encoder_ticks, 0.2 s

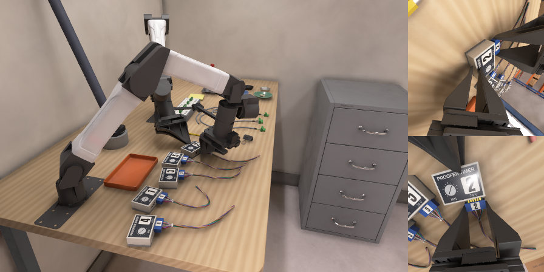R joints 39 43 71 71 79 65, 336 10 22, -18 9 -98, 45 89 0, 34. L joints 65 -8 150 -3 101 -81, 265 35 30, 45 -50 -74, 44 -60 67, 12. Camera 526 -765 478, -22 86 -45, 97 25 1
2487,2537,2855,2858,2952,2784,34,2791,1952,3760,2015,3201,1122,12

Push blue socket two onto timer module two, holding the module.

2486,2531,2868,2852,2944,2792,24,2794,1953,3760,2015,3203,1122,12
